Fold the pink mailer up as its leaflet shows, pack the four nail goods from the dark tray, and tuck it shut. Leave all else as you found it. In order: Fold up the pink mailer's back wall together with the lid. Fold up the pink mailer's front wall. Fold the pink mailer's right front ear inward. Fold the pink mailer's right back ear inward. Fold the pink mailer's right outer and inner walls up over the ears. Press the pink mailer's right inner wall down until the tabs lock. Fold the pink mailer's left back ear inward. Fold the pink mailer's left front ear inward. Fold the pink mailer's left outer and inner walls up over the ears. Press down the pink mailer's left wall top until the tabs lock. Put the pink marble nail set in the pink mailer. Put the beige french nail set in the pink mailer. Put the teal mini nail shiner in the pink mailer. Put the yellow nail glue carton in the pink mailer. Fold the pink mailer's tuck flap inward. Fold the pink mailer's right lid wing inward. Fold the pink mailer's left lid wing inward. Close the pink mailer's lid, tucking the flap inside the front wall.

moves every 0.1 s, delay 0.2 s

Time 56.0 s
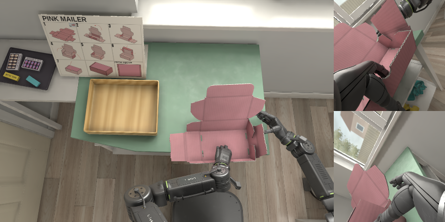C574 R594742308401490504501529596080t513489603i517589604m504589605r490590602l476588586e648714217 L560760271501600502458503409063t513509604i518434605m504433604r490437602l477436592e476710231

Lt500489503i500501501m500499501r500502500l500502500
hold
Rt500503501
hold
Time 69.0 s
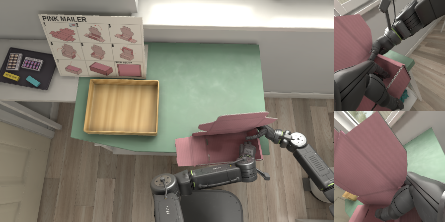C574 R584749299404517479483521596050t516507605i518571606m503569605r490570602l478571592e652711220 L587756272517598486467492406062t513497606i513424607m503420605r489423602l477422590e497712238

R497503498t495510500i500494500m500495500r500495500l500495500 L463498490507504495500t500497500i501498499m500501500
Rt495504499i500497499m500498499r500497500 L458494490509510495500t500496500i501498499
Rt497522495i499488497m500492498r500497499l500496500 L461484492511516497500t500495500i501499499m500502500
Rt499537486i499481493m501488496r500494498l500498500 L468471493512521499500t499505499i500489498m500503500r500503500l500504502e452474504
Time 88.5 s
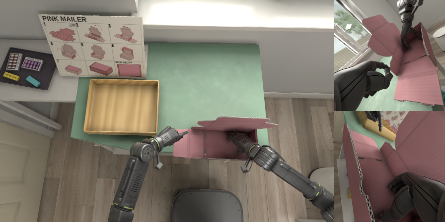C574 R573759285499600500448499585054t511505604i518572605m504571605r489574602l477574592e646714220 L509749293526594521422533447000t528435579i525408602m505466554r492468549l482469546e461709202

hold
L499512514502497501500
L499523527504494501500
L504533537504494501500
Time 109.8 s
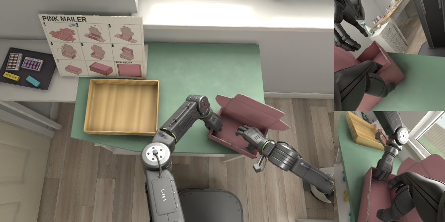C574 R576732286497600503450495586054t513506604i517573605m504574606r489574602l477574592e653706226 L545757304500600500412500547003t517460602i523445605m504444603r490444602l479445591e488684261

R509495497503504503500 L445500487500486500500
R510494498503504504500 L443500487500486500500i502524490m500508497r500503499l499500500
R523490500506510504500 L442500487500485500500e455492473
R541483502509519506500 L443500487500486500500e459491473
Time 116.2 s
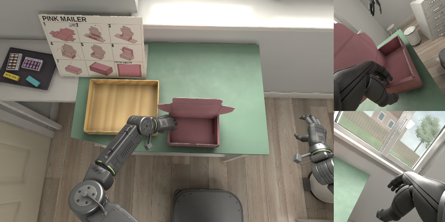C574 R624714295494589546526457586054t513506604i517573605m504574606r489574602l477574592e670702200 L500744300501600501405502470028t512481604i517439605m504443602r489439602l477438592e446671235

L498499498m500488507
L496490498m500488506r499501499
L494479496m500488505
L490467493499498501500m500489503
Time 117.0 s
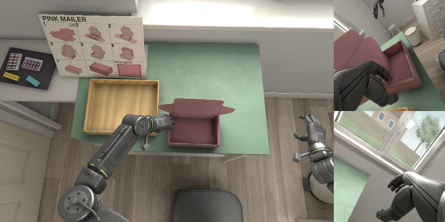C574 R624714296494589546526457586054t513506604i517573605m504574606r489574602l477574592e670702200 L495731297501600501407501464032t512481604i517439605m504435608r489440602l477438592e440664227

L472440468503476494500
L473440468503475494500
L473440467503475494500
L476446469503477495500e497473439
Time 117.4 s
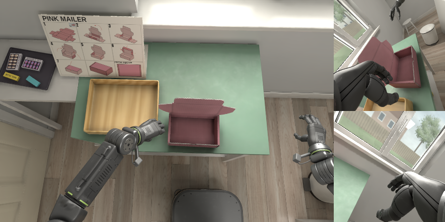C574 R624714296494589546526457586054t513506604i517573605m504574606r489574602l477574592e670702200 L486713287506600506419508442029t512481604i517439605m504440605r489440602l477438592e433652208

L483461478502484496500
hold
hold
hold
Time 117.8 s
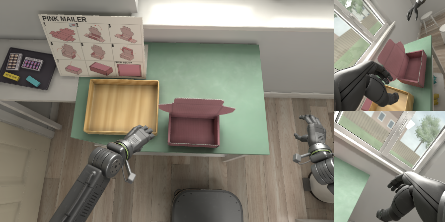C574 R624714295494589546526457586054t513506604i517573605m504574606r489574602l477574592e670702200 L480699280509599511433514427029t512481604i517439605m504440605r489440602l477438592e432645192

hold
hold
R501499498
hold
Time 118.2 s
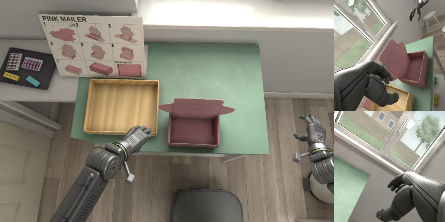C574 R624714296494589546526457587054t513506604i517573605m504574606r489574602l477574592e670702200 L480699280509599510434514426029t512481604i517439605m504440605r489440602l477438592e432645192

L501499499
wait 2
Li500500501
Lt500505502i501495502m500497501r500501500
L500499499t500514502i501485502m500489502r501513493l501508498
Lt501523500i502480500m501479501r502524477l504521490
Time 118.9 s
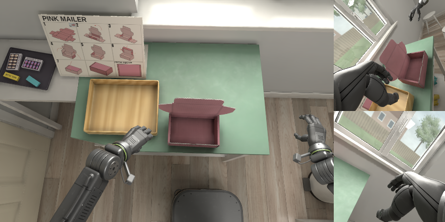C574 R624714296494589546526457586054t513506604i517573605m504574606r489574602l477574592e670702200 L480698280509599510434514427031t512482604i517438606m504439605r489440602l477438592e432645192

Lt501523498i502480498m502475500r502524462l506529472
Lt501516497i502485497m502481498r502511465l503520465
Lt500508498i501492498r501503480l501507472
Lm500497499l500500485
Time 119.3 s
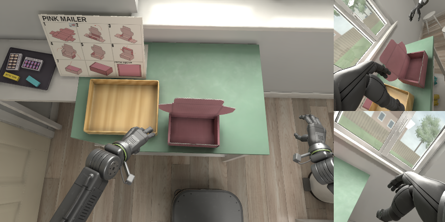C574 R624714296494589546526457586054t513506604i517573605m504574606r489574602l477574592e670702200 L480698280509599510434514427081t513507604i520414605m505414606r492466565l482467566e432645192

Lr500501496
B500500499
Lr500500497l500500499 B499504497
B498510492
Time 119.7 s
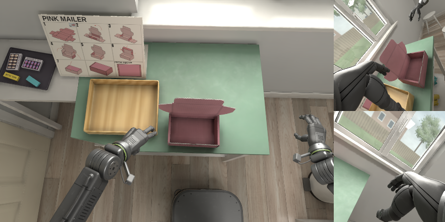C574 R624714296495589546526457586054t513506604i517573605m504574606r489574602l477574592e670702200 L480698280509599510434514427081t513510603i520411604m505411605r492467557l482467551e432645192

B497518486
B495525481
B494532476
B493538471
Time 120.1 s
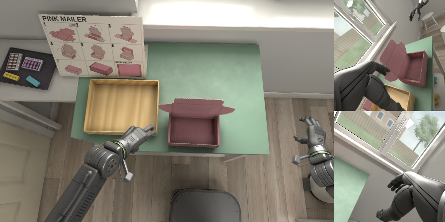C574 R622714292496589546529457586054t513506604i517573605m504574606r489574602l477574592e664702195 L478698282509599510431514429081t513510603i520411604m505411605r492467556l482467550e426645195

B492544465
B491550461
B491555457
B490560454
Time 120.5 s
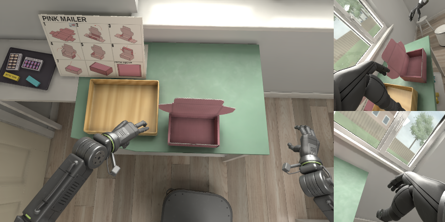C574 R615714284500589546537457582054t513506604i517573605m504574606r489574602l477574592e648702182 L470698287510599509425514436081t513510603i520411604m505411605r492467556l482467550e411645205

B489564451
B489567449
B489570446
B489572445
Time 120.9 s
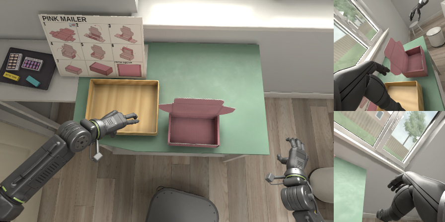C574 R603714272507589546548457576054t513506604i517573605m504574606r489574602l477574592e622702168 L460698295512599507416514447081t513510603i520411604m505411605r492467556l482467550e391645223

B488573444
B488573444
B489573444
B489572445
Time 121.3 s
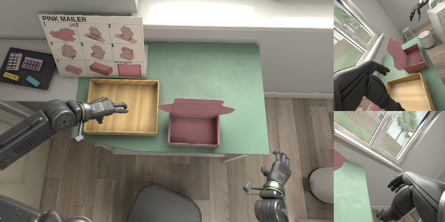C574 R587714262514589544560457568054t513506604i517573605m504574606r489574602l477574592e590702155 L450698307513599505409514461081t513510603i520411604m505411605r492467556l482467550e370645247

B489569446
B489567448
B490564451
B490560454
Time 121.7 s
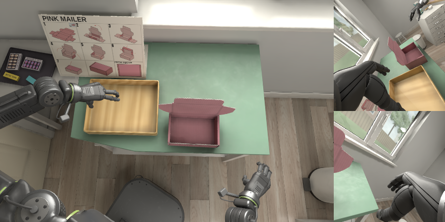C574 R571714254521589541569457558054t513506604i517573605m504574606r489574602l477574592e557702148 L442698320514599503404514475081t513510603i520411604m505411605r492467556l482467550e354645272

B491555458
B491550462
B492544466
B493537470
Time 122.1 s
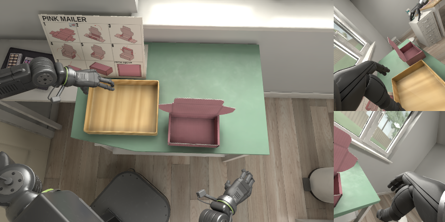C574 R557714250526589538576457549054t513506604i517573605m504574606r489574602l477574592e531702146 L437698331514599501402514487081t513510603i520411604m505411605r492467556l482467550e344645295

B494531476
B495525481
B497518487
B498510492
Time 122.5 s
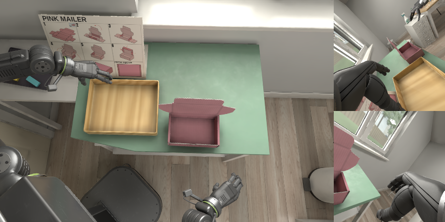C574 R549714248528589536579457543054t513506604i517573605m504574606r489574602l477574592e515701146 L435698337514599500401514494081t513510603i520411604m505411605r492467556l482467550e340645308

hold
hold
hold
hold
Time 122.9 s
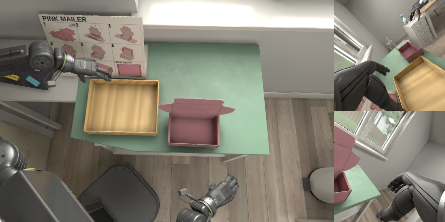C574 R548714247529589536580457542054t513506604i517573605m504574606r489574602l477574592e512701147 L435698338514599500401514496081t513510603i520411604m505411605r492467556l482467550e339645311

hold
hold
hold
hold
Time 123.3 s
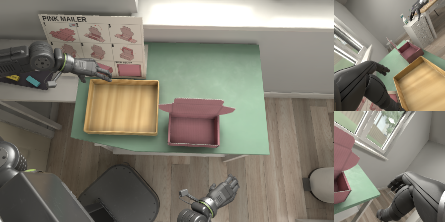C574 R548714247529589536580457542054t513506604i517573605m504574606r489574602l477574592e512702147 L435698339514599500401514496081t513510603i520411604m505411605r492467556l482467550e339645311

hold
R500502499 L500502499
R499508499e500509500 L499508499e500509500
R499517499e500518500 L499517499e500518500
R499526499e500526500 L499526499e500526500
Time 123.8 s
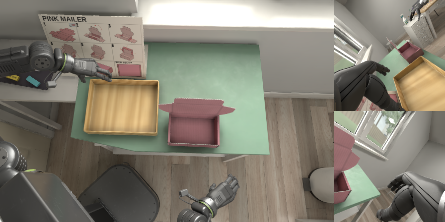C574 R548714247529589536580457542054t513506604i517573605m504574606r489574602l477574592e512702147 L435699338514599500401514496081t513510603i520411604m505411605r492467556l482467550e339646311

R500533499e498530500 L500533499e501529501
R500533499e498530500 L500533499e501529501
R500531499e498530500 L500531499e501529501
R500528499e500529500 L500528499e500528500
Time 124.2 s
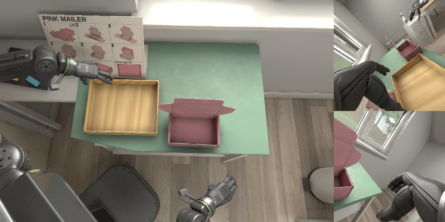C574 R548723247529589536580457542054t513506604i517573605m504574606r489574602l477574592e511710147 L435707338514599500401514496081t513510603i520411604m505411605r492467556l482467550e339654311

R500529499e500529500 L500529499e500529500
R500529499e500529500 L500528499e500529500
R500529499e500529500 L499528499e500529500
R499528499e500529500 L499527499e500529500
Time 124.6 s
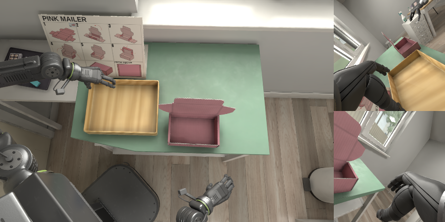C574 R548732247529589536580457542054t513506604i517573605m504574606r489574602l477574592e511719147 L435716338514599500401514496081t513510603i520411604m505411605r492467556l482467550e339663311

R499527499e500529500 L499527499e500529500
R499526499e501528500 L500526499e500529500
R500522499e503527501 L500522499e500528499
R500515499e503520501 L500515499e499521499
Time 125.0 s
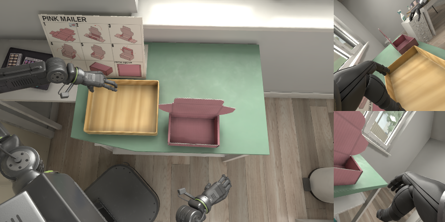C574 R548741247529589536580457542054t513506604i517573605m504574606r489574602l477574592e511728147 L435725338514599500401514496081t513510603i520411604m505411605r492467556l482467550e339672311

R500507499
hold
hold
hold
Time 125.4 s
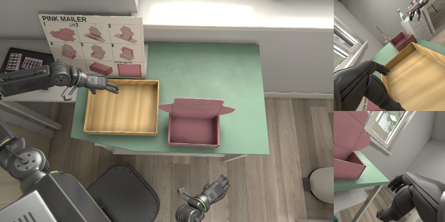C574 R548745247529589536580457542054t513506604i517573605m504574606r489574602l477574592e512733147 L435730338514599500401514496081t513510603i520411604m505411605r492467556l482467550e339677311

L479504513500485504500
L458507527500470508500
L438509536500457512500
L429508537500453512500
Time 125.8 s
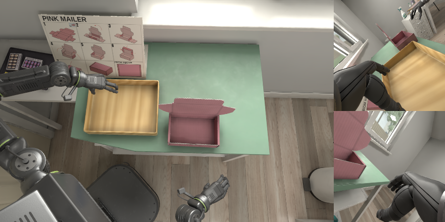C574 R548746247529589536580457542054t513506604i517573605m504574606r489574602l477574592e512733147 L431731342511599501402511485081t513510603i520411604m505411605r492467556l482467550e337675308

L423505534500459509500e480481465
L420503529500467505500e479485461
L416502524500475502500
L414501519499479501500
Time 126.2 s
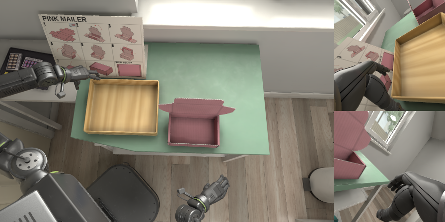C574 R548746247529589536580457542054t513506604i517573605m504574606r489574602l477574592e512733147 L408733353499600503418501443081t513510603i520411604m505411605r492467556l482467550e331669298

L413501517499480500500
L414500517499480500500
L415500519500480500500
L416501522500480500500
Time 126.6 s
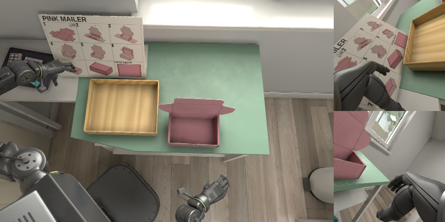C574 R547746247529589536580457542054t513506604i517573605m504574606r489574602l477574592e512733147 L382734360499600501432500427081t513510603i520411604m505411605r492467556l482467550e325666286

L419503529501480500500e495512490
L423506536502479499500
L428511543503479499500
L432517547504479498500
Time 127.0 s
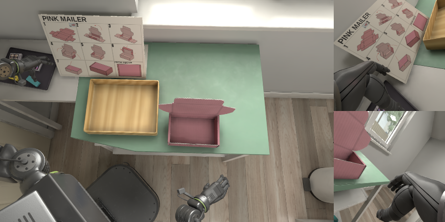C574 R547746247529589536580457542054t513506604i517573605m504574606r489574602l477574592e512733147 L357735368500600501449501414081t513510603i520411604m505411605r492467556l482467550e323669281

L438528547504478498500
L446537542504479499500
L462531529503484500500
L479519516
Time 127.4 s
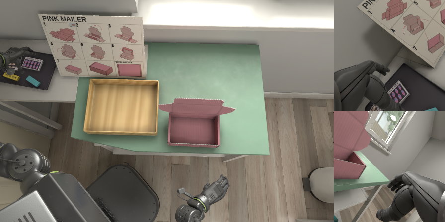C574 R547746247529589536580457542054t513506604i517573605m504574606r489574602l477574592e512733147 L337742383503600504470505405081t513510603i520411604m505411605r492467556l482467550e325676289

hold
hold
hold
hold
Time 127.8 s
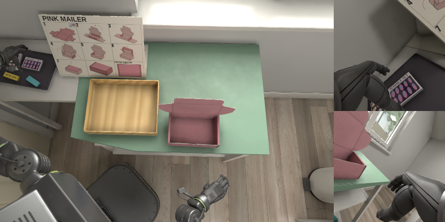C574 R547746247529589536580457542054t513506604i517573605m504574606r489574602l477574592e512733147 L332747387502600506478506403081t513510603i520411604m505411605r492467556l482467550e327679293

hold
hold
L501499499
L501499500
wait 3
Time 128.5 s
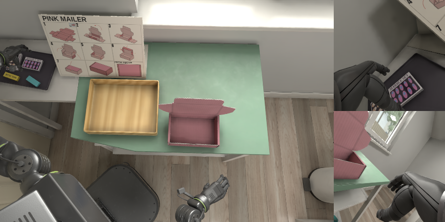C574 R547746247529589536580457542054t513506604i517573605m504574606r489574602l477574592e512733147 L332747388501600506478506403081t513510603i520411604m505411605r492467556l482467550e327679293

hold
L504516501497501500500t500490501i500505501m500505500
L507531504494501501500
L507537505493501501500i500506501m500505500
L504531503t500494500i500505500m500505500
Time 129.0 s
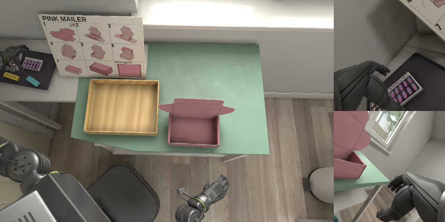C574 R547746247529589536580457542054t513506604i517573605m504574606r489574602l477574592e512733147 L333751388501600504477504403076t513503604i520415605m505414605r492467556l482467550e328680295

L501518501t500494500i500505500m500505500
L500508499500500501500t500493500i500504500m500505500
Lt500493500i500504500m500505500
Lt500493500i500504500m500505500
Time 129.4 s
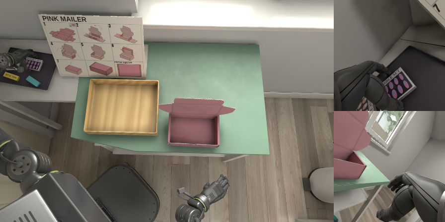C574 R547746247529589536580457542054t513506604i517573605m504574606r489574602l477574592e512733147 L334759389500600500477500403063t513496604i520421606m505419605r492467556l482467550e331683300

Lt500494500i500504499m500505500
Lt500500501i500499500m500506500
hold
Lt500499500i500502500m500500501
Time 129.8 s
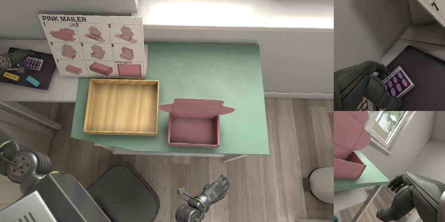C574 R548746247529589536580457542054t513506604i517573605m504574606r489574602l477574592e512733147 L334759389500600500477500403056t513492604i520424605m505424605r492467556l482467550e331683300

Lt500491499i500507500m500503500r500500499l500500499
L500499498t501482498i499511500m500507500r500500497l500500498
L500495499t502477496i499512500m500511499l501500498
L501486498500501500500l501500498
L509466491500507500500i499513500m500511499r500500498l501500498
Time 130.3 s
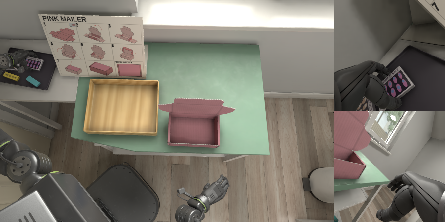C574 R547746247529589536580457542054t513506604i517573605m504574606r489574602l477574592e512733147 L334759389500600500477500403054t512491605i520425605m505424605r492467554l482467549e331683300

L516448485500512500500r500500498
L515452484500512501500r500500498l500500498
L510468489
Lr500500498l500500498
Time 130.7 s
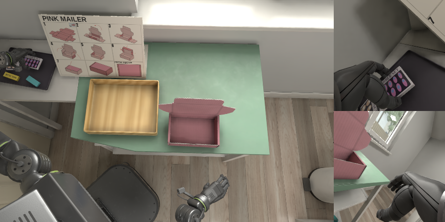C574 R547746247529589536580457542054t513506604i517573605m504574606r489574602l477574592e512733147 L337750386500600500470500405053t513491604i520425605m505425605r492467551l483467547e328679294

hold
hold
Lr500499498l500499499
hold
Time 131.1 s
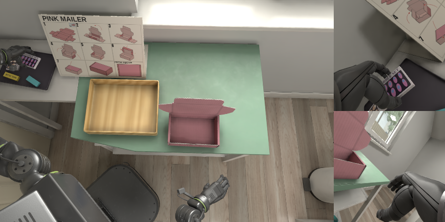C574 R547746247529589536580457542054t513506604i517573605m504574606r489574602l477574592e512733147 L338744385499600500466499406053t513491604i520425605m505425605r492467549l482467545e327678293

hold
L517487482501506500500
L536476465501511500500r499499499l500499499
L554470451501516500500
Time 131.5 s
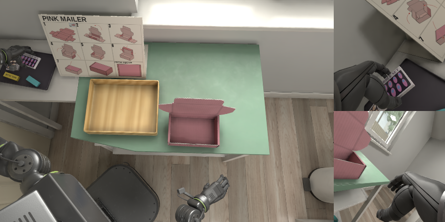C574 R547746247529589536580457542054t513506604i517573605m504574606r489574602l477574592e512733147 L338744385499600500465499406053t513491604i520425605m505425605r492466548l482466544e327677292

L564471446500518501500
L573479451500520500500
L579487458500521500500
L585493467500521500500
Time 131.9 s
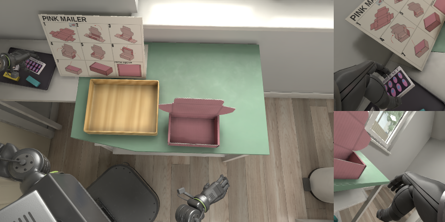C574 R547746247529589536580457542054t513506604i517573605m504574606r489574602l477574592e512733147 L354736371498600502451500413053t513491604i520425605m505425605r491465547l482465543e323670282

L588496472500521500500
L590497476500521500500e510501529
L591498478500520500500e513508537
L590499478500520500500
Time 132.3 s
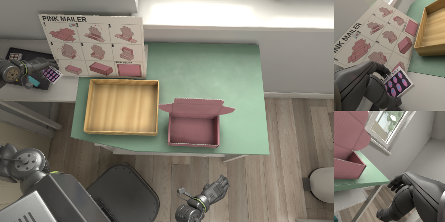C574 R547746247529589536580457542054t513506604i517573605m504574606r489574602l477574592e512733147 L379734361497600502433500425053t513491604i520425605m505425605r491465547l482465543e325667286

L589499476500520500500t501478497r500499500
L588499472500520500500
L586499468501521500500
L584500464501521499500
